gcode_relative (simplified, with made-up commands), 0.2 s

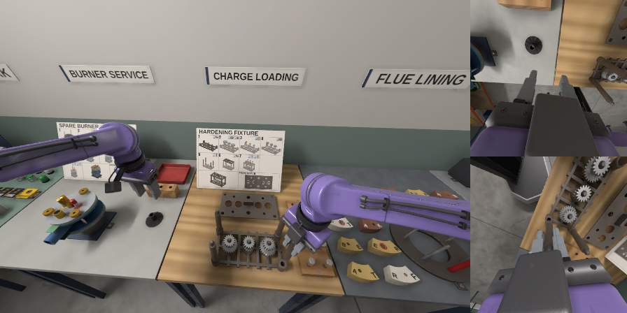R 324 -139 1021, -8 11 -99, 80 60 0, 19. L 441 310 1066, 0 0 -100, -12 -99 0, 47. Base. Camera 135 6 1483, 77 5 -63, 7 -100 0

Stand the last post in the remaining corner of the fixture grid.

T1 G91 G1 X-1.8 Y1.0 Z-2.9 A0.3 B0.3 C0.2 S0.3
